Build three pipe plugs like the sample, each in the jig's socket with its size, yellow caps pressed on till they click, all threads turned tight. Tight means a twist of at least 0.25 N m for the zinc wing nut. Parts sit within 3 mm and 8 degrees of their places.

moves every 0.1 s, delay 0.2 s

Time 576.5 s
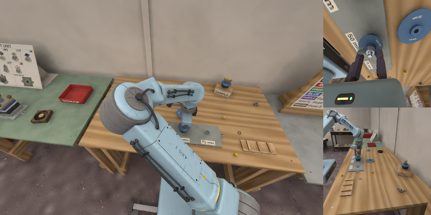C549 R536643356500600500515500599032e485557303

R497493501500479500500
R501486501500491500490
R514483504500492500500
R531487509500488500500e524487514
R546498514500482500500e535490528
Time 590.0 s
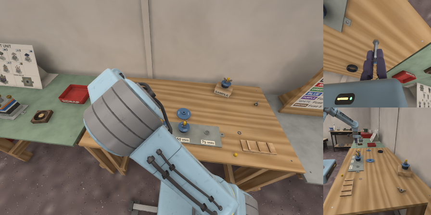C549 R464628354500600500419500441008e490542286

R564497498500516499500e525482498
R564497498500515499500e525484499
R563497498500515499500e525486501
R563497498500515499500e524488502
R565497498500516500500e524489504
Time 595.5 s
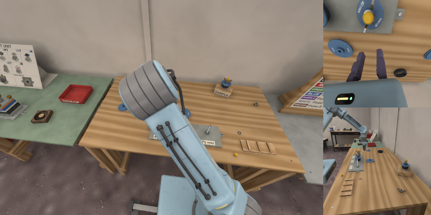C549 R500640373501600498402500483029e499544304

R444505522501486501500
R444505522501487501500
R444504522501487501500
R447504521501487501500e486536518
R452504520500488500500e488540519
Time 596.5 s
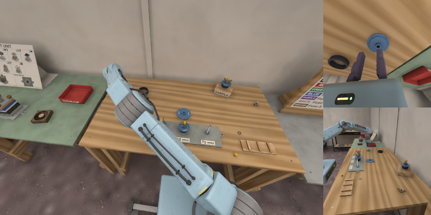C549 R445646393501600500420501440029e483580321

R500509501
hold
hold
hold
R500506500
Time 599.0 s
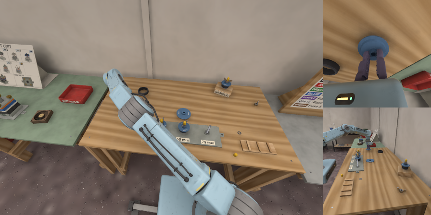C549 R445653394500600500420500440016e483585324

R543486484500509499500
R549488483500510499500
R554488481500511499500
R558487480500512499500
R560487479500512499500e519464483
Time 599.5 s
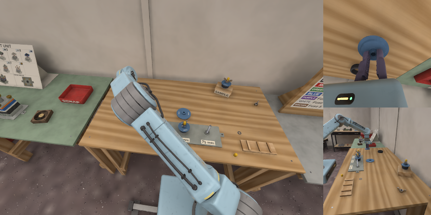C549 R466646387499600500412500452016e486566315

R561486479499512500500e520468484
R559487480499512499500
R560487480500513499500
R560487480500513499500
R560486480500512500500
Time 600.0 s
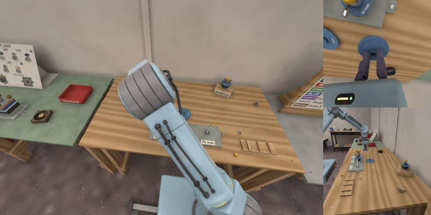C549 R502638374500600500403500477016e500544305

R559487481500512500500e525479491
R560487480499512499500e524482492
R560487480499512499500e526483492
R560487480500512500500e527484493
R557493481500512500500
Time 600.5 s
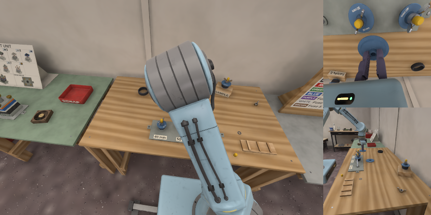C549 R532632364500600500400500497016e512534300

R550500484500511499500
R531509491500507499500
R513515496
R503512499
hold
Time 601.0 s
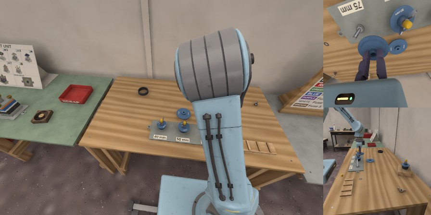C549 R555632356500600501401500515016e524529300

R500500500500500500500
R499500501
R500500500
R504500497
R509500493
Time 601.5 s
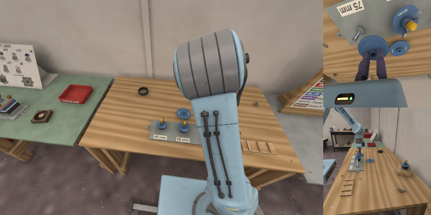C549 R556634355500600500401500515016e524530302

R516501489
R520502485
R518504487
R512506491
R506507496
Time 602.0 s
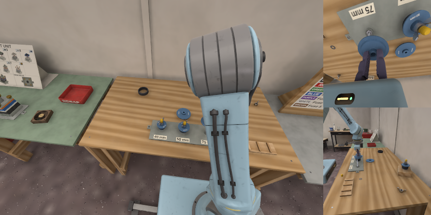C549 R563635350500600500401500515016e528528301

R502508498
R501508499
R500509500
R500510500
R500512500e497507510
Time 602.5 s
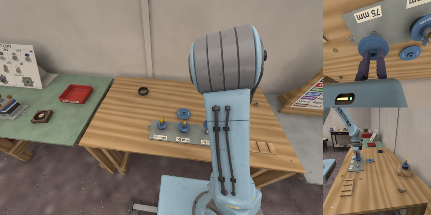C549 R566639348500600500401500515016e530529304

R500513500
R500513500
R500513500
R500512500
R500512500
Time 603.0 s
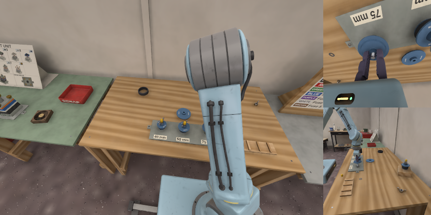C549 R565646348500600500401500515016e530532310

R500513500
R500513500
R500512500
R500508500
R500505500
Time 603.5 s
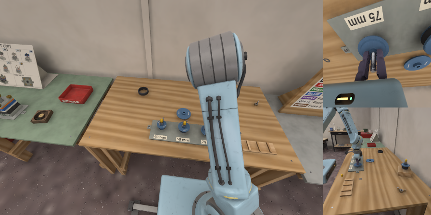C549 R566653348500600500401500515016e531535315

hold
hold
hold
R500500500500500500512
hold
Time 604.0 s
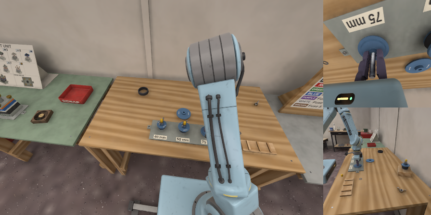C549 R566655348500600500401500515016e531536317

hold
hold
R499497500
R498491500
R497481501
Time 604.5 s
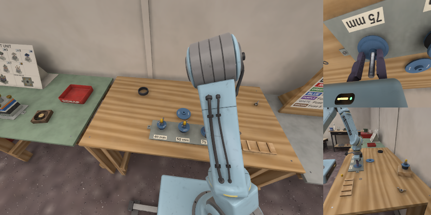C549 R565654348500600500401500515028e531536316

R499470501
R498462502500500500491e494484471
R495460505500499500500e494485469
R485469514501497500500e493491478
R473482528503495501500e488500493
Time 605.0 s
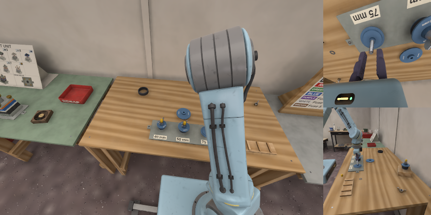C549 R564640349500600500401500515020e529530307

R462495538504492501500
R458504542504491501500
R457507543505492501500
R456508545505492501500
R457508543505492501500e478521519
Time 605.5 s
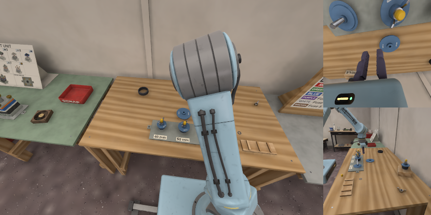C549 R544634369498600507400498501019e520533306

R456508544505492501500
R456508544505491501500
R456508544505491501500
R458508543505492501500
R457508544505492501500
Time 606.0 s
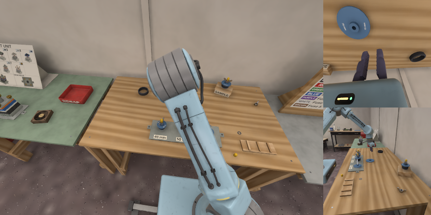C549 R521639392496599515401498485019e510546316

R457509545505492501500e486533522
R457508544505492501500e487536522
R457508544505492501500e490538523
R459508543505492502500e494540524
R461508541505492502500
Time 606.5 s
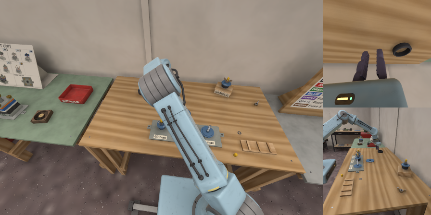C549 R497642416492597522405499470019e503564328

R466507535505493501500
R472506531504494501500
R481510522503496501500
R490514513
R496510505
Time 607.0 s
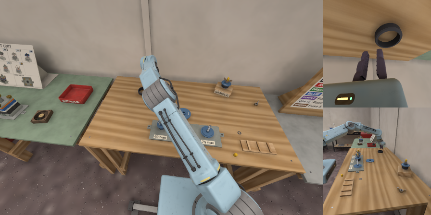C549 R480647433488595527409500458019e503585340

hold
hold
hold
R500507499
R500514499
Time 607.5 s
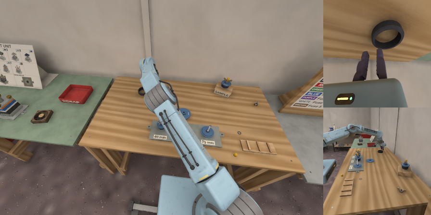C549 R479649435487595528409500458019e504588342

R500517499
R500516500
R500513500
R501510500
R502505500
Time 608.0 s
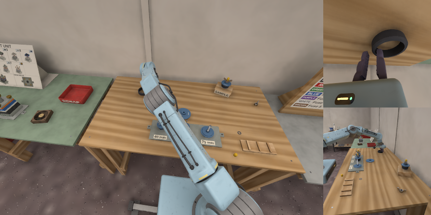C549 R479657434487595528409500458019e503590342

R503501501
hold
hold
R500500500500500500481
hold
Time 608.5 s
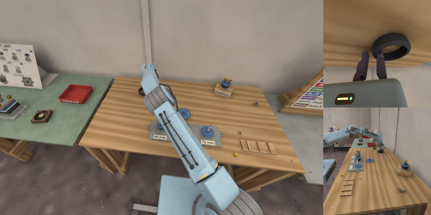C549 R480658434487595528409500458019e503591342

hold
hold
hold
hold
hold
hold
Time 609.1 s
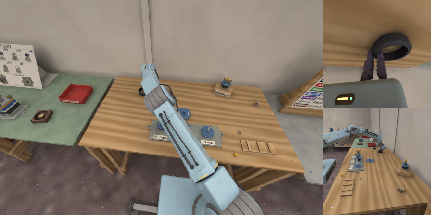C549 R480658434487595528409500458007e503591342

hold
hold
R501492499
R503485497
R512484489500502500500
